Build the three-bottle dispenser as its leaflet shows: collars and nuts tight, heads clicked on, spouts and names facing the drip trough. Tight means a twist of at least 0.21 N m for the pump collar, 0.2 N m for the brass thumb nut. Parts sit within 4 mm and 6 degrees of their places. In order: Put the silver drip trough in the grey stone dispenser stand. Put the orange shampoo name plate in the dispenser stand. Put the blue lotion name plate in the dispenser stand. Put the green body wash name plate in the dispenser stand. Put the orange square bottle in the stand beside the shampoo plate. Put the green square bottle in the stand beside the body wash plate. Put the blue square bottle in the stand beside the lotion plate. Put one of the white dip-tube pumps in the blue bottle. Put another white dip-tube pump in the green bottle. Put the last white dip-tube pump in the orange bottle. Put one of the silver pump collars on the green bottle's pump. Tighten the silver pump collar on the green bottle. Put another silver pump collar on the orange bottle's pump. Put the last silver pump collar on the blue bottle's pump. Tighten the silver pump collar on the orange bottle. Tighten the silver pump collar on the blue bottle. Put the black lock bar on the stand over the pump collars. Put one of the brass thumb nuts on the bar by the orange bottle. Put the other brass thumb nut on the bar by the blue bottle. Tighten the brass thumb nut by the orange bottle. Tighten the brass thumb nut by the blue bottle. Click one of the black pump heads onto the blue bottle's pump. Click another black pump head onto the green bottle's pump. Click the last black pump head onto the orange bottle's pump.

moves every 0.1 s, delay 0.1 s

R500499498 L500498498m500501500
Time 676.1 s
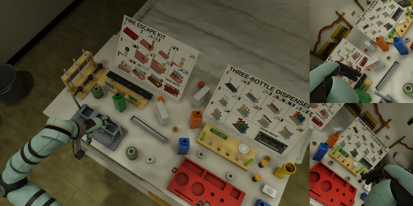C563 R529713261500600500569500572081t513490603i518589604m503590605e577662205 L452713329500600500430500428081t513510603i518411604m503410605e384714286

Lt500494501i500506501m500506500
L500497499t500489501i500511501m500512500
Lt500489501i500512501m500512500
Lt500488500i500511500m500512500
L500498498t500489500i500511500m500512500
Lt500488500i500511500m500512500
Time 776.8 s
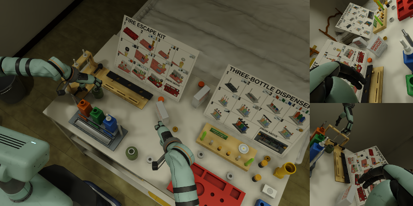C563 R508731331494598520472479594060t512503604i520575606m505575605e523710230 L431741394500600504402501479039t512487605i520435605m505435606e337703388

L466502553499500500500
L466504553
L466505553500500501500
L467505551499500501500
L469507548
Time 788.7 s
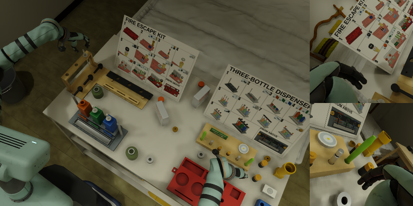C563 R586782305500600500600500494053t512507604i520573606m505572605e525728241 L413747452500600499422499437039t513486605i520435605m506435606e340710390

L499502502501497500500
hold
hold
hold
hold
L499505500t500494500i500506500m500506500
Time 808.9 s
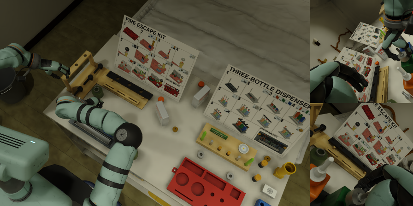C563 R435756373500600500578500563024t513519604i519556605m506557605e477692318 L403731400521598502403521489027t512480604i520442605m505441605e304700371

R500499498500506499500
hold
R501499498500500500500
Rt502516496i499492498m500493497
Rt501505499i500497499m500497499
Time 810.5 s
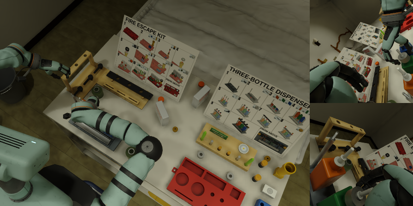C563 R435756373501600499503501600038t513514605i519564605m506564605e498710310 L403731400521598502403521489027t512480604i520442605m505441605e304700371

R500499499500451501500
R500498499500451501500
R500498499500450501500
R500498499500450501500
R500499499500451501500
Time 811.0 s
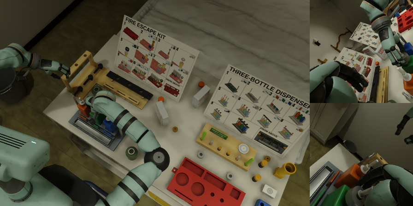C563 R435757373501600500415501552037t513515605i520564605m506564605e500725308 L403731400521598503403521489027t512480604i520442605m505441605e304700371

R499499498500452501500
R499498498500460500500
R500498498500470500500
R500498498500484500500
hold
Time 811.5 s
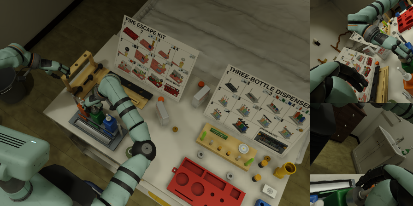C563 R435757373499600500402499482037t513515605i520564605m506564605e489726316 L403731400521598503403521489027t512480604i520442605m505441605e304700371

hold
R500499498500500499500
R500499499t500503500i500497500m500497500
Rt500505500i500495500m500495500
R500498499i500494500m500495500
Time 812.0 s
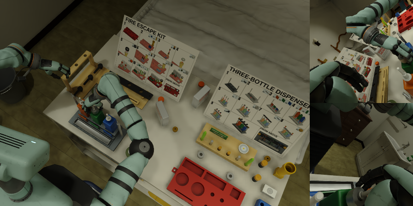C563 R435757373500600500402500480035t513516605i520563605m506563605e489725317 L403731400521598502403521489027t512480604i520442605m505441605e304700371

R500498499t500505500i500494500m500495500
Rt500504500i500494500m500495500
Rt499500500i500499500m500499500
R500499498500502500500t500508498i499496499m500497499
R500499499500512500500t501516495i499493497m499494497
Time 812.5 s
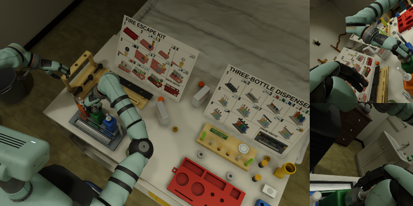C563 R435756373500600500402500481028t513518605i521558606m506559606e489725317 L403731400521598503403521489027t512480604i520442605m505441605e304700371

R501499499500525500500t502522493i498490497m499491496
R501499498500538500500
R501499498501548500500i498490497m500490496
R501498498501552500500e523492482
R500498499501552500500
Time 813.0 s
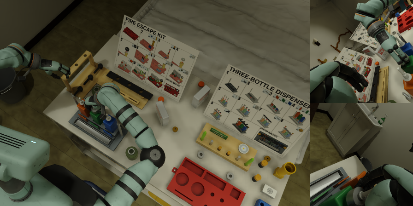C563 R435757373501600500411501545024t512521604i520557605m505558605e499725309 L403731400521598502403521489027t512480604i520442605m505441605e304700371

R499499499501552500500
R500499498501552501500
R500498498501552501500
R500498499500553500500
R500498499500553500500
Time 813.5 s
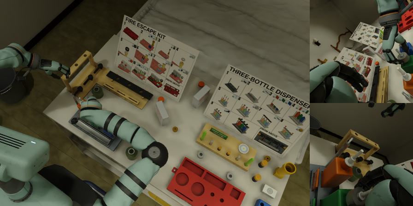C563 R435757373500600499489501599024t512521604i520557605m506558605e501712308 L403731400521598502403521489027t512480604i520442605m505441605e304700371

R500498499500553499500
R500498499500553499500
R500498498500551499500
R501498498500542499500
R501498498500532499500
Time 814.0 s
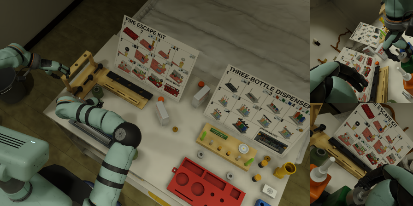C563 R435757373499600500581500559024t512521604i520557605m506558605e475690318 L403731400521598503403521489027t512480604i520442605m505441605e304700371

R500498498500518499500
hold
hold
hold
Rt503515496i499492498m499492498
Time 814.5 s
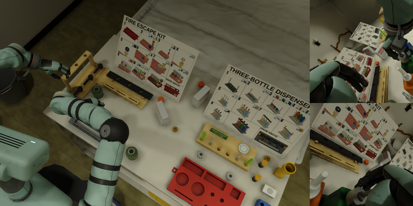C563 R435757373500600500589500546024t512521604i520557605m506558605e470688319 L403731400521598503403521489027t512480604i520442605m505441605e304700371

Rt501505499i500497499m500497499
R501498499500499500500t500499500i500501500m500501500
R501498498500496500500t500499500i500501500
R500498498500487500500t500499500i500502500m500502500
R500498499500475500500t500498500i500502500m500502500e527517497
R501499499500462500500t500496500i500504500m500504500
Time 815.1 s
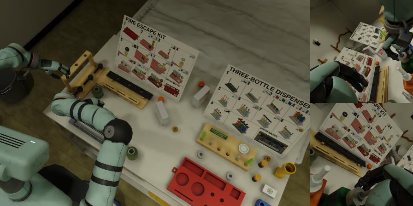C563 R435757373500600500577500564030t512518604i520560605m506560605e476691318 L403731400521598502403521489027t512480604i520442605m505441605e304700371

R501499498500453501500
R501498498500449501500m500502500
R500499498500448500500i500502500m500501500
R500499499500448500500
R500499499500448501500
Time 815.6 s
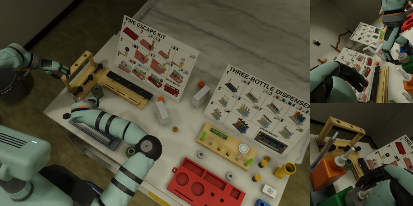C563 R435757373501600499493501600037t512514604i520563605m506564605e499710310 L403731400521598503403521489027t512480604i520442605m505441605e304700371

R500499499500447501500
R501499499500447501500
R501499499500448502500
R500499499500448502500
R499498499500448501500
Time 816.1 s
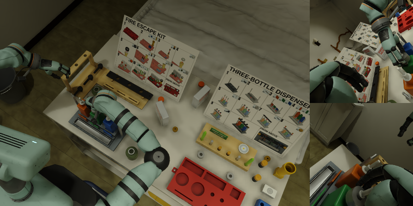C563 R435757373501600500412501547037t512514604i520564605m506564605e501724308 L403731400521598503403521489027t512480604i520442605m505441605e304700371

R499498499500450501500
R499498499499458501500
R499498498499469500500
R499498498500483499500
R500499498500494499500
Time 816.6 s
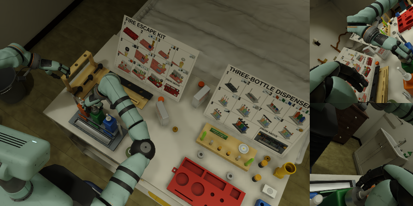C563 R435757373500600500402500482037t512514604i520564605m506564605e490725316 L403731400521598502403521489027t512480604i520442605m505441605e304700371

R500499498500499500500
hold
Rt501503500i500498500m500497500
Rt501505500i500495500m500495500
hold
Rt500504500i500496500m500495500
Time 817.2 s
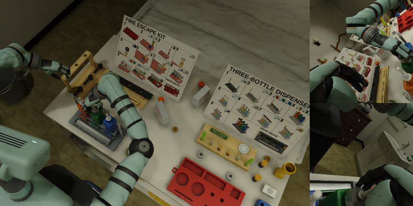C563 R435757373500600500402500480031t513517604i520561605m505561605e489725317 L403731400521598502403521489027t512480604i520442605m505441605e304700371

Rt500504500i500496500m500495500
Rt500499500i500498500m500495500
R501498498500502500500t500504499m500499499
R501498498500512500500t501512497i499496499m500496498
R500499498500525500500t502521495i499492498m499493497
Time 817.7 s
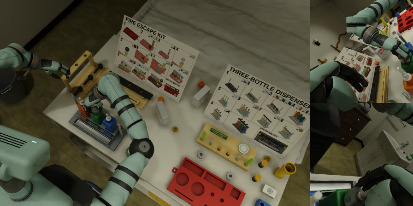C563 R435757373500600500401500484027t513518604i520558605m506557605e489725317 L403731400521598502403521489027t512480604i520442605m505441605e304700371

R501499498500538500500t502520495i499491498m499492497
R501498498501548500500t503520495i499490498m499490497
R500498498501552500500i498490497
R500499498500552500500e515483487
R500499499500552501500m500490496
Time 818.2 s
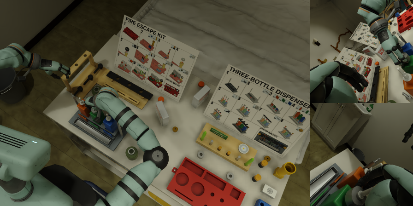C563 R435757373501600499428501569024t512520604i520558605m505557605e503720307 L403731400521598502403521489027t512480604i520442605m505441605e304700371

R500499499501552501500
R500499498501552500500
R500499499500553499500
R499498499500553499500
R499498499501553499500
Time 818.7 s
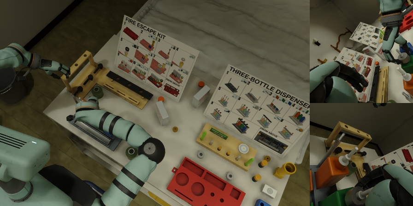C563 R435757373499600499519501598024t512520604i520557605m505556605e494703312 L403731400521598502403521489027t512480604i520442605m505441605e304700371

R500499499501553499500
R501499498500552499500
R500498498500543499500
R500498499500532498500
R501498499500518499500
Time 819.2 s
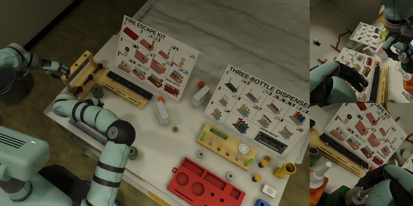C563 R435757373499600500584501555024t512520604i520557605m505556605e475690318 L403731400521598503403521489027t512480604i520442605m505441605e304700371

hold
hold
Rt502515496i499493498m500493498
R500498498500499499500t500505499i500498499m500498499
Rt500499500i500501500m500501500
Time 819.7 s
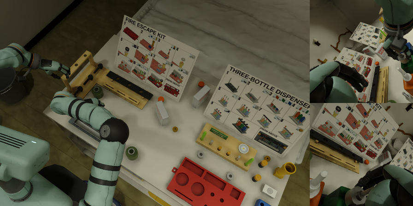C563 R435757373500600500589500546025t513520604i520558605m505557605e469688319 L403731400521598503403521489027t512480604i520442605m505441605e304700371

R500498499500497500500t500499500i500501500m500501500
R500498499500487500500t500498500i500502500m500502500
R500499498500475500500t500498500i500502500m500502500e528518497
R501499498500462501500t500495500i500505500m500505500
R501499499500453501500t500497500
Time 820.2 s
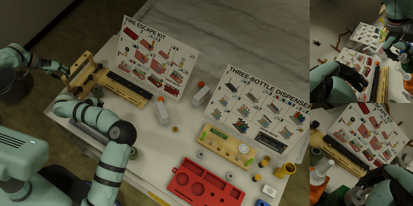C563 R435757373500600499566500576032t512516605i520561605m505560605e481694317 L403731400521598503403521489027t512480604i520442605m505441605e304700371

R501500499501449500500i500503500
R500499499501448501500m500502500
R500499498500448501500
R500499498500447500500
R500499499500447501500
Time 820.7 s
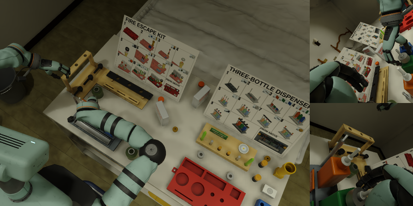C563 R435757373501600499472501596037t512514604i520564605m505564605e501713307 L403731400521598502403521489027t512480604i520442605m505441605e304700371

R501498500500448501500
R501499499500448501500
R500499499500448502500
R499498499499448501500
R499498499499450501500
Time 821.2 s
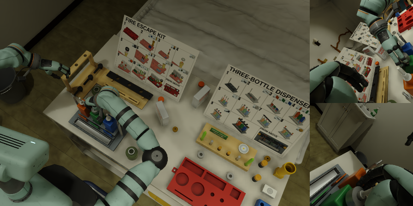C563 R435757373501600500408501538037t512514604i520564605m505564605e501723308 L403731400521598503403521489027t512480604i520442605m505441605e304700371

R499498498500458501500
R499499498500468500500
R499498498500482500500
R500498498
hold
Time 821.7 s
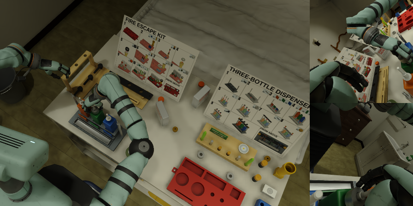C563 R435757373500600500402500480037t512514604i520564605m505564605e489724316 L403731400521598503403521489027t512480604i520442605m505441605e304700371

hold
Rt500503500i500498500m500497500
Rt500505500i500496500m500495500
Rt500505500
Rt500505500i500496500m500495500
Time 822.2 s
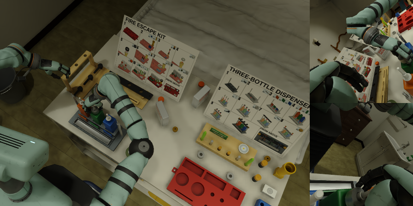C563 R435757373500600500402500480032t512517605i520562605m505561605e489724316 L403731400521598502403521489027t512480604i520442605m505441605e304700371

Rt500504500i500496500m500495500
R500498498500502500500t500499500i500496500m501500500
R500498498500512499500i500498501
R500499499500525499500t501509498i500498499m500496498
R501499499500538500500t502518496i499495499m499492498
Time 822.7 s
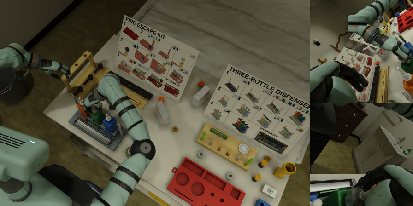C563 R435757373501600500400501494029t512517605i520558606m506559605e490724315 L403731400521598502403521489027t512480604i520442605m505441605e304700371

R501499498501548500500t503523493i499492497m499489496
R500499498501552500500t503521494i499491498
R500498498501552501500i499490498e517482487
R500498498501552501500m500490497
R500499499501552500500
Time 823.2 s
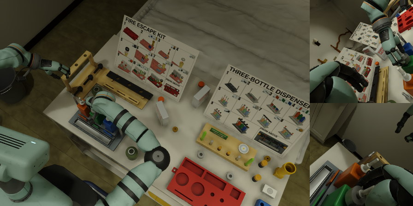C563 R435757373501600499435501576024t512521604i520558605m505557605e503719306 L403731400521598502403521489027t512480604i520442605m505441605e304700371

R500499499501552500500
R500499498501553500500
R500498499500553500500
R500498499500553499500
R500499499500553499500
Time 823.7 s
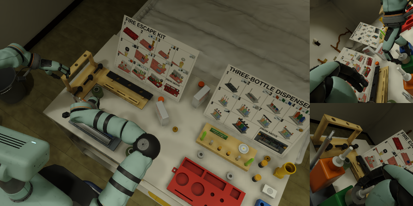C563 R435758373499600499529501596024t512521604i520558605m505557605e494702312 L403731400521598502403521489027t512480604i520442605m505441605e304700371

R500498499500551498500
R501498498500543498500
R501498498500532499500
R501498499500518499500
hold
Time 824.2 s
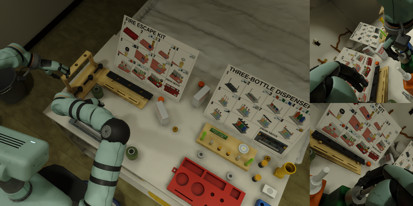C563 R435758373500600500588500548024t512521604i520558605m505557605e471688319 L403731400521598503403521489027t512480604i520442605m505441605e304700371

R500498498
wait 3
Rt502510498i499495499m500495499
Rt500499500i500499500m500499500
R500498499500499500500i500501500m500501500
R500499499500496500500t500499500i500502500m500502500
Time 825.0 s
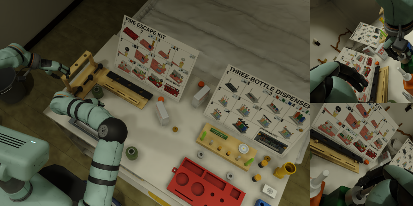C563 R435757373500600500589500546026t512520604i520559606m505558606e469687319 L403731400521598502403521489027t512480604i520442605m505441605e304700371

R501499499500487500500t500499500i500503500m500503500
R501498498500475500500t500498500i500503500m500503500
R500499498500462501500t500495500i500504500m500505500e541524493
R500499498500453501500t501496500
R501499499500449501500
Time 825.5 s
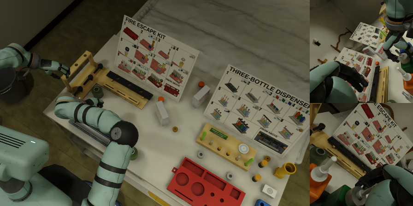C563 R434758373500600499558500581035t512516605i520563606m505563606e486696315 L403731400521598502403521489027t512480604i520442605m505441605e304700371

R501499499500448501500t501499500
R500499498500448500500
R500499498501448500500
R500499499500448501500
R501499500500448501500
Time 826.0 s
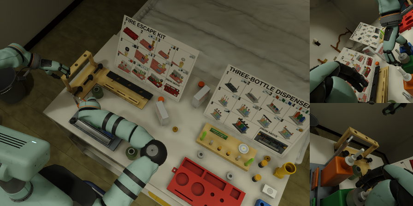C563 R435758373502600500473501596038t513514605i520565606m505564606e501711308 L403731400521598502403521489027t512480604i520442605m505441605e304700371

R501499500500448502500
R500498499499448502500
R499498498499448501500
R499499498500449501500
R499498499500457501500
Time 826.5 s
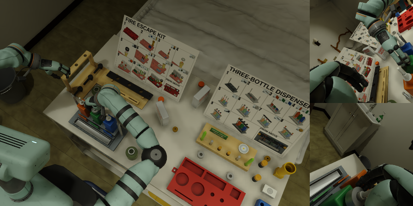C563 R435758373501600500402501520038t513514605i520565606m505564606e496724312 L403731400521598503403521489027t512480604i520442605m505441605e304700371

R499498498499469500500
R499498498500483499500
hold
R501498498500499500500
R501499498
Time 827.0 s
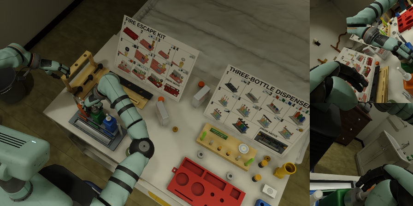C563 R435757373500600500402500480038t513514605i520565606m505564606e489724317 L403731400521598503403521489027t512480604i520442605m505441605e304700371

hold
hold
hold
Rt500505500i500494500m500494500
R500498498
Rt500505500i500494500m500494500
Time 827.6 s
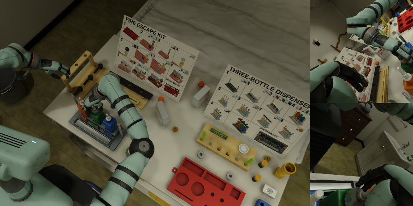C563 R435758373500600500402500480036t513515605i520564606m505564606e489724317 L403731400521598502403521489027t512480604i520442605m505441605e304700371

Rt500505500i500493500m500494500
Rt500499500i500493500m500494500
R500499498500502500500t500504499i499497499m500498499
R500499498500512500500t501513497i499496498m500496498
R501499499500525500500t502522494i498493497m500494496
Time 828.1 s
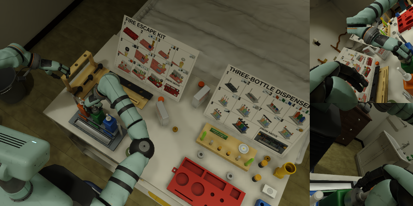C563 R435757373500600500402500482027t512516605i521556606m505556606e490724316 L403731400521598502403521489027t512480604i520442605m505441605e304700371

R501499499500538500500t502522493i499491497m500491496
R501498498500548500500t503521494i498489497m500490496
R500498498501552500500
R500498499501552500500
R500498499500552500500e505475494
